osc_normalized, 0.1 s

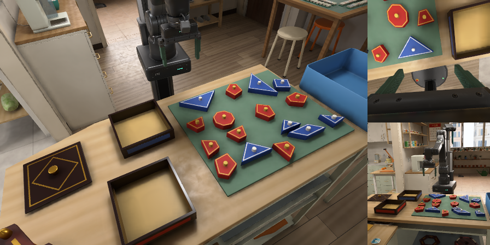R 508 -31 233, 0 0 -100, 0 -100 0, 110. Base. Camera 1162 -227 616, -67 19 -72, 33 94 -6

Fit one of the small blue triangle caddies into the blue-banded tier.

[0.001, 0.003, -0.001, 0.000, 0.000, 0.000, -1.00, 0.046, 0.169, 0.025]
